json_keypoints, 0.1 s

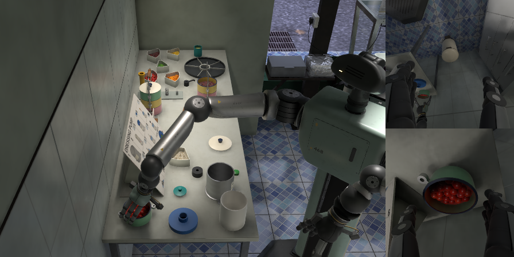R 599 -549 876, -2 -39 -92, 97 21 -11, 126, tips 0 -75 145, 23 74 147, 0 74 147, -23 74 147. L 464 99 1068, 27 -28 -92, 86 51 10, 126, tips 0 76 145, 23 -74 147, 0 -74 146, -23 -74 147. Base. Camera 1235 314 2086, -59 -52 -62, -67 74 1
{"right": {"points": [601.2, -501.5, 986.3, 528.1, -564.1, 884.0, 670.1, -533.6, 868.2], "thumb": [0.0, -75.3, 145.1], "index": [23.0, 73.7, 146.7], "middle": [0.0, 73.7, 146.7], "ring": [-23.0, 73.7, 146.7]}, "left": {"points": [431.5, 132.3, 1178.4, 526.5, 135.9, 1074.9, 401.3, 61.9, 1060.6], "thumb": [0.0, 75.8, 145.3], "index": [23.0, -73.8, 146.6], "middle": [0.0, -74.4, 146.2], "ring": [-23.0, -74.4, 147.0]}, "base": [0.0, 0.0, 0.000]}

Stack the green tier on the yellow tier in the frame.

{"right": {"points": [601.4, -504.2, 968.1, 528.6, -566.9, 865.5, 670.7, -536.3, 850.1], "index": [23.0, 73.6, 146.8], "middle": [0.0, 73.6, 146.8], "ring": [-23.0, 73.6, 146.8]}, "left": {"points": [431.3, 132.3, 1178.5, 526.3, 135.8, 1075.1, 401.2, 61.9, 1060.7], "thumb": [0.0, 75.7, 145.3], "index": [23.0, -73.7, 146.7], "middle": [0.0, -74.3, 146.2], "ring": [-23.0, -74.3, 147.1]}, "base": [-0.1, 0.1, 0.000]}
